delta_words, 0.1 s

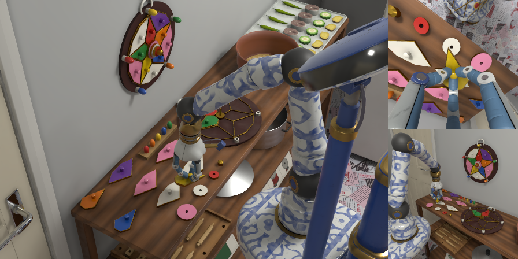R -11 1252 1159, 0 100 -2, -46 -2 -89, 7, tips 0 -11 146, 11 6 146, -10 6 146. Base. Camera 2179, 0 68 73, 100 0 0

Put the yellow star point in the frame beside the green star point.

R right 29 away 63 tipaway 1 cw 20 tipright 1 close 7t500513494i483490490m515491490 B500500500
